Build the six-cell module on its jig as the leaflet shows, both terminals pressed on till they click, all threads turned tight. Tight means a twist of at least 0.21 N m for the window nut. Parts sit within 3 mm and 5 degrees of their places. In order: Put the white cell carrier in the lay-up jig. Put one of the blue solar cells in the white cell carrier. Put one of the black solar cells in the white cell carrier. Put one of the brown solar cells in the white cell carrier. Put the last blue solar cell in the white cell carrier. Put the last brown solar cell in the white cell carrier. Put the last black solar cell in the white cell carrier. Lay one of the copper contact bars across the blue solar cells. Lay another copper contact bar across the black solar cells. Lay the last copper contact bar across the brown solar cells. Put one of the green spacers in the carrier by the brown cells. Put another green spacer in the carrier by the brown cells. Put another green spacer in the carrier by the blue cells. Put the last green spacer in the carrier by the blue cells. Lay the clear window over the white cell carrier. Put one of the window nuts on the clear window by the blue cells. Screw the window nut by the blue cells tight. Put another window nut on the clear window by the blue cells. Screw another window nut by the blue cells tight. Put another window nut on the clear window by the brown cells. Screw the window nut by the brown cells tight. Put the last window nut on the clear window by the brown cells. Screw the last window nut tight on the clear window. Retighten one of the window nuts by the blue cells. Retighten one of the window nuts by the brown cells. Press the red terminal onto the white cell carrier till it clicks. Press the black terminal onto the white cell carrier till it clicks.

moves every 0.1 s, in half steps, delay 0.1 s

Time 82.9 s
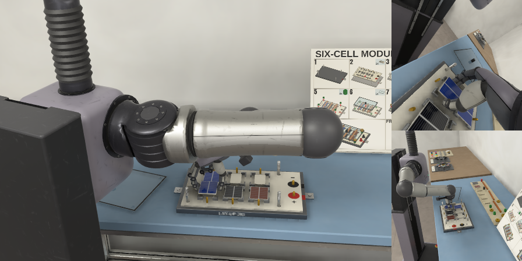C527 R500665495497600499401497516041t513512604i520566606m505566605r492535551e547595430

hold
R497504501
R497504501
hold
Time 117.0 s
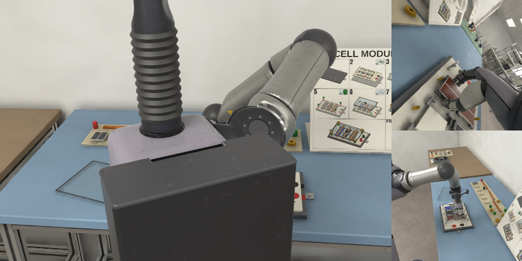C527 R534666507505600497599494485042t512512605i520566605m505566605r492535550e557576483

Rt500496500i500504500m500504500
hold
Rt500496500
Rt500495500
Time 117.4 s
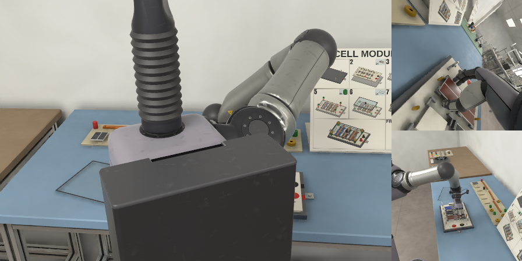C527 R534666507506600497599494485048t512510605i520570605m505570605r492535550e557576483

hold
Rt500495500
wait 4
R498482499
R497460498
R498430499t501500500r500500501
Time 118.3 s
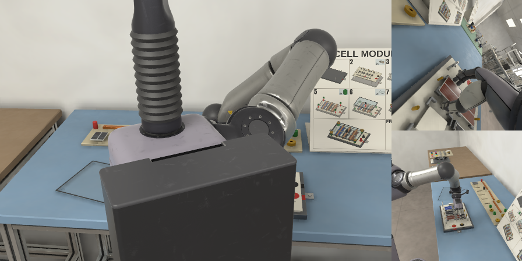C527 R534665507506600497599494485052t512506605i520570605m505570605r492535550e558575483

R497412498t500502500r500499503
R499410497t500503500r500499504
R498422499
R498446499r500500502
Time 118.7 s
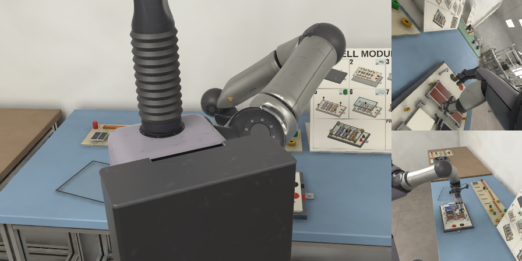C527 R534652507506600498599494485050t512507605i520570605m505570605r492534554e561571477

Re512498489
Rr500500501
hold
hold
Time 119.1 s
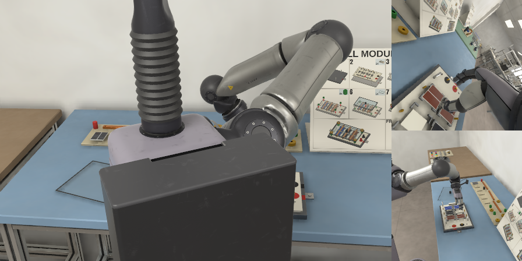C527 R534648507506600497599494485050t512508605i520570605m505570605r492534555e563570476

hold
B503501501
B512503506
B526506512
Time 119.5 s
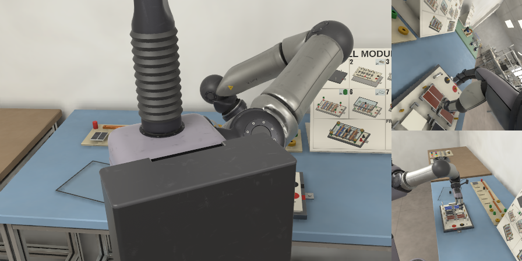C527 R532647508505600498599494485050t512508605i520570605m505570605r492534555e561571478

B539509518
B550513523
B558515527
B563516529
